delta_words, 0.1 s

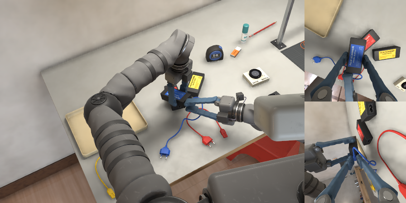R 66 917 719, -89 22 39, 17 97 -15, 8. L 29 924 768, -3 100 2, 63 0 77, 49. Camera 1010, -6 78 63, 100 7 0

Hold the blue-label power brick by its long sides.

R right 6 up 2 near 4 tipaway 0 close 8 L right 7 up 2 near 4 tipnear 1 tipright 1 close 17
